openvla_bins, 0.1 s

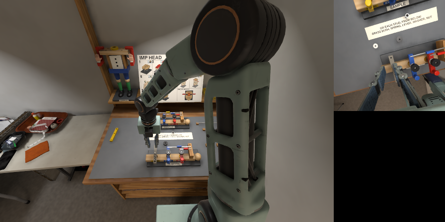R -76 172 670, 0 73 68, 100 -2 1, 26. Base. Camera 1587, 0 -73 -68

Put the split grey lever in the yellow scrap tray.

130 132 126 128 128 128 47 128 128 128
